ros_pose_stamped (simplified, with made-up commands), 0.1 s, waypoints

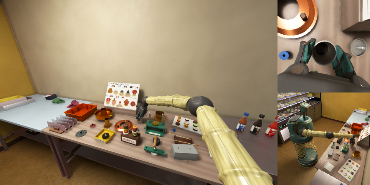R 1014 -91 867, 22 25 -94, 77 -63 1, 59. Base. Camera 143 -8 1453, 94 -8 -32, -8 -100 0
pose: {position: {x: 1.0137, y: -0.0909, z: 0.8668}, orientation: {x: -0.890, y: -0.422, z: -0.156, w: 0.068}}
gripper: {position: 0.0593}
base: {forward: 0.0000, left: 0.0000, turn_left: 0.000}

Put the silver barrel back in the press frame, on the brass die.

pose: {position: {x: 1.0144, y: -0.0914, z: 0.8669}, orientation: {x: -0.890, y: -0.422, z: -0.157, w: 0.068}}
gripper: {position: 0.0507}
base: {forward: 0.0004, left: 0.0000, turn_left: 0.001}
